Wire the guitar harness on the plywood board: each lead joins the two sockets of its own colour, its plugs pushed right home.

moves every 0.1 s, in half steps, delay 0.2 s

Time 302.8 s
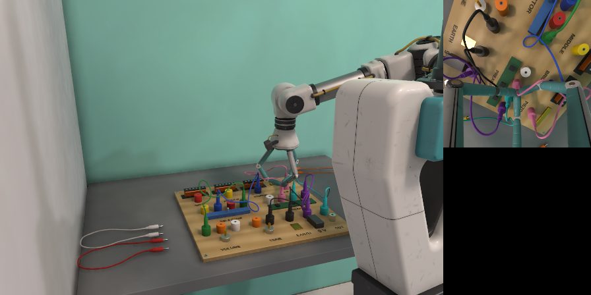C518 R546617497500600500470500595003t500492668i508505668m495503667e631517476

Ri469482475m527484476
Rt500522484i471483478m525485479
Rt500518488i475485483m521487484
R502502494t500519486i474484481m522486482
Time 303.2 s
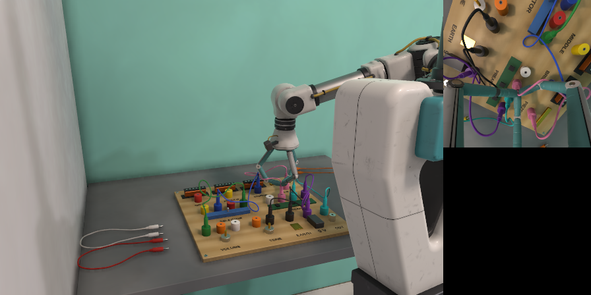C518 R546618497500600500470500595001t500495665i509506667m496504667e631517476

R505508493t500521484i471483478m525485479
R507512492t500523482i469481475m527483476
R507516492
R507520494i469481476m527483477
R507524494
R504522495
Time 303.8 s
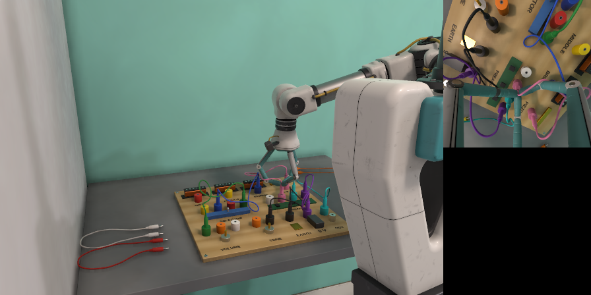C518 R546618497500600501470499595002t500495665i509506666m496504666e631517475

R505522493
hold
hold
R505516493t500522484i469481478m526483479
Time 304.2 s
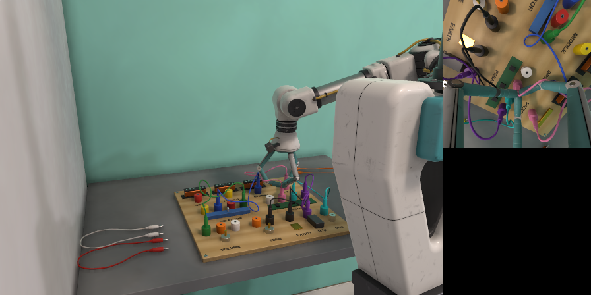C518 R546619497499600501470499595002t500495664i509506666m496504666e632518475

R505508493t500514490i477486485m518488486e500498500
R505504493t500499498i493495496m502497496e500496500
R505498493t500488502i506502501m490504501e503494499
R503482493t500486503i508504502m487506502e505490498
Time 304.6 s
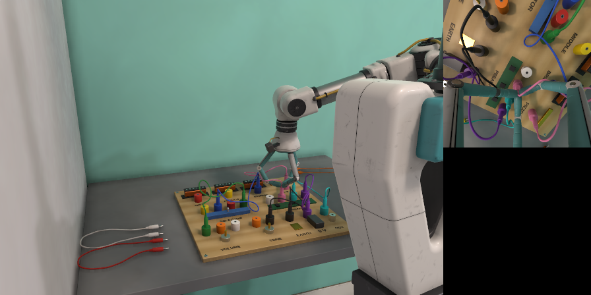C518 R546619497499600501470499595002t500495664i509506666m496504666e632518475

R500458494t500487504i509504503m487507504e503482497
R486422492t500496502i507503503m495503502e497466497
R465398486i505502501e482454497
R425406472m501499500e449458503
